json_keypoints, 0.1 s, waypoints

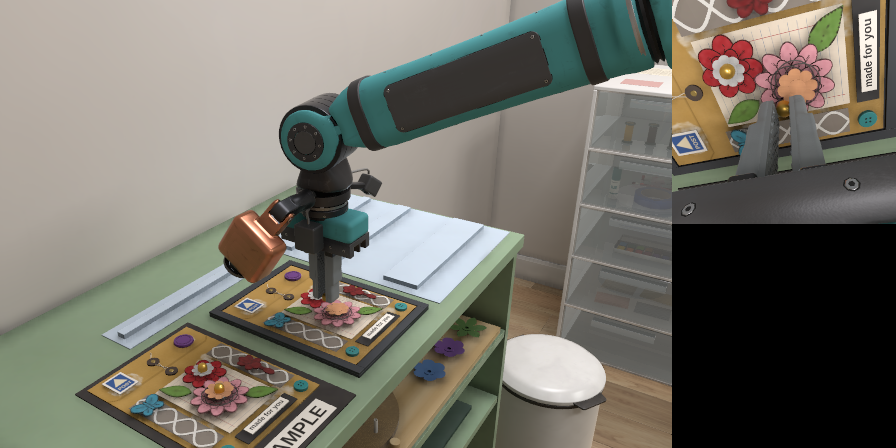R 608 -16 44, 0 0 -100, -98 19 0, 11. Camera 290 671 494, 36 -83 -42, -92 -39 -2
{"arm": {"points": [607.6, -16.9, 164.5, 622.5, -19.3, 44.4, 592.5, -13.5, 44.5]}}

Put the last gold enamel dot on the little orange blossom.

{"arm": {"points": [596.2, -20.6, 161.2, 609.6, -22.7, 41.1, 581.8, -17.3, 41.3]}}
